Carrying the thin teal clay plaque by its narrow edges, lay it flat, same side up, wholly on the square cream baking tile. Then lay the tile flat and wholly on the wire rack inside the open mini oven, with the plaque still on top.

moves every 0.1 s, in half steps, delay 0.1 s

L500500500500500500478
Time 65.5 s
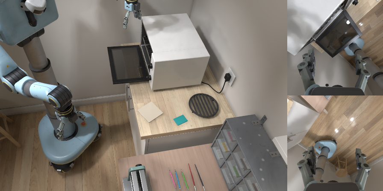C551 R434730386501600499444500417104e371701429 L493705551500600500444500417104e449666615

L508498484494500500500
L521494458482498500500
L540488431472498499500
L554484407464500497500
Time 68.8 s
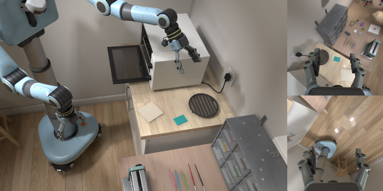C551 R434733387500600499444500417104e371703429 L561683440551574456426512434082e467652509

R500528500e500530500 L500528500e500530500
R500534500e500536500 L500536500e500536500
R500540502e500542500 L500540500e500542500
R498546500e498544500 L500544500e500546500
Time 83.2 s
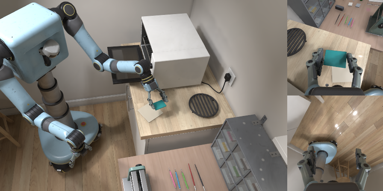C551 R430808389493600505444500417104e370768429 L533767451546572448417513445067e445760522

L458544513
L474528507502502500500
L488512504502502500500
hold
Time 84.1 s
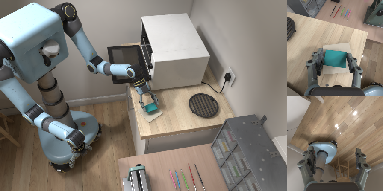C551 R430808389493600505444500417104e370768430 L525775454544573448416513447067e439765525

R500488500e502488500 Le496492504
R500484500e500480500 L500500502e496484506
R500480502e500476500 Le494482506
R498476502e500476500 Le494482506
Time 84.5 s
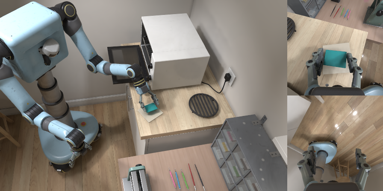C551 R430804389493600505444500417104e370764430 L525775454544573448416513447067e438762526

R498472500e500472500 Le492478506
R500470500e500468500 Le492474506
R500466500e500464500 Le492472506
R500464500e500462500 Le492468506
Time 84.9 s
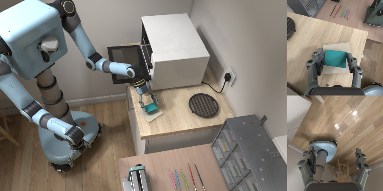C551 R430798389493600505444500417104e370757430 L525775454544573447416513447067e436756527

R498462500e500458500 Le492466508
R498460502e500458500 Le492464508
R500456502e500458500 L498500502e492464506
R500456500e502458500 Le494464506
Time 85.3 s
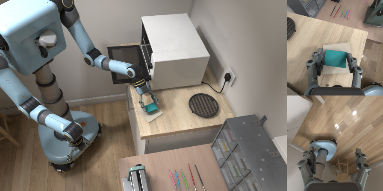C551 R430790389493600505444500417104e370748430 L525775454544573447416513447067e435748528

R500456500e500458498 Le494464504
R498454500e500458500 Le496462504
R500454500e500458500 Le496462504
R500456500e502458500 Le496462504
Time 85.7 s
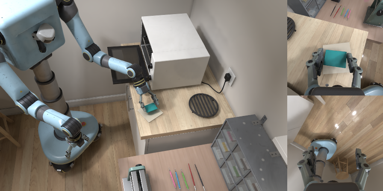C551 R430780389493600505444500417104e370739429 L525775454544573447416513447067e434740529

R500458500e500458500 L496500502e496462504
R500460500e500458500 Le498460502
R498460502e500458500 Le500458502
R498462502e500458500 Le502456500
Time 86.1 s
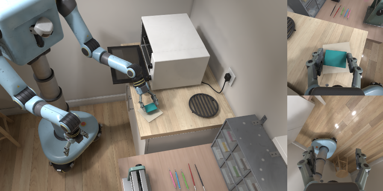C551 R430771389493600505444500417104e370730430 L525776454544573447416512447067e434731529

R500464500e500458500 Le502456500
R500468500e500460500 L500496502e504456498
R500470500e500466500 Le504462498
R498474500e500472500 Le502470498
